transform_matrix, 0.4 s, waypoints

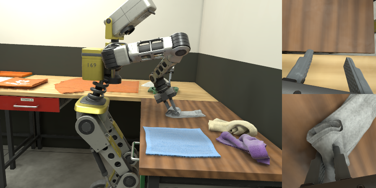R 370 -78 823, 48 -16 -86, 82 -26 51, 16. L 368 292 919, -10 -46 -88, -98 22 0, 55. Base. Camera 135 -1266 1184, 5 97 -22, 100 -4 5
right matrix: 0.308 0.820 0.482 0.370 0.952 -0.265 -0.157 -0.078 -0.001 0.507 -0.862 0.823; gripper: 0.016
left matrix: -0.198 -0.975 -0.100 0.368 -0.861 0.221 -0.459 0.292 0.469 -0.005 -0.883 0.919; gripper: 0.055
base: 0.000 0.000 0.000

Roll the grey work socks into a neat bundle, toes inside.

right matrix: 0.308 0.831 0.464 0.373 0.951 -0.269 -0.149 -0.079 0.001 0.487 -0.873 0.824; gripper: 0.013
left matrix: -0.197 -0.975 -0.100 0.368 -0.861 0.221 -0.458 0.291 0.469 -0.004 -0.883 0.919
